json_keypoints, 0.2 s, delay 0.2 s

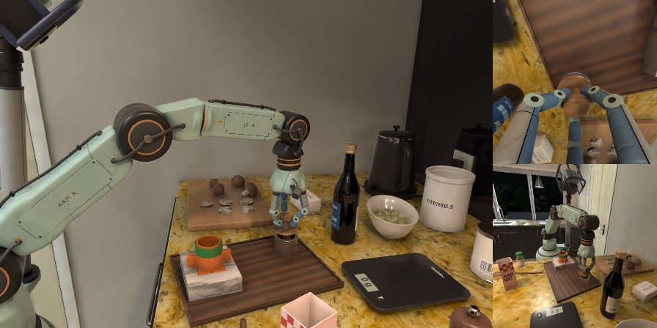R 585 210 1063, 0 0 -100, -87 49 0, 18, tips 0 -16 146, 15 9 149, -16 9 149. Base. Camera 394 -624 1493, 10 95 -30, 99 -10 0
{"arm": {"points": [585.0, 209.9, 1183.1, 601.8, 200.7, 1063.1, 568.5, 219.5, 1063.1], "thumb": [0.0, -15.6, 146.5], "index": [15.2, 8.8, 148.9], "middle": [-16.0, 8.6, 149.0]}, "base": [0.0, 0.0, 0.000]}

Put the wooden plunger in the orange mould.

{"arm": {"points": [568.9, 202.1, 1232.7, 578.7, 195.8, 1112.7, 558.4, 207.4, 1112.7], "thumb": [0.0, -7.4, 142.7], "index": [-2.3, 1.9, 140.9], "middle": [2.0, 1.9, 140.8]}}
